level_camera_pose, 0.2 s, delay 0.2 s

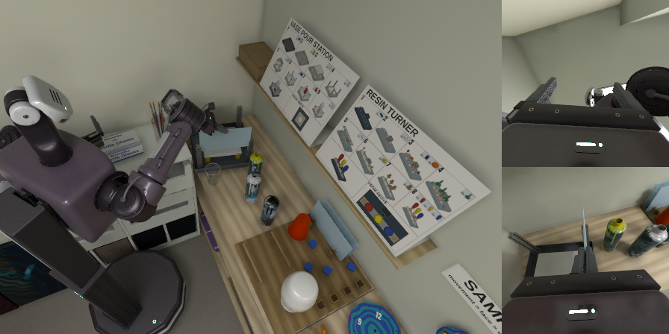R -35 913 946, 77 62 18, 23 0 -97, 3. L -558 746 742, 0 -100 0, -72 0 -70, 110. Base. Camera 1174, 7 78 63, 100 -9 0
R491728486577562518523500403003 L360686436500400500428500430110 B500500500

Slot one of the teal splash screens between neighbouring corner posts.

R491741486577562518523500403000
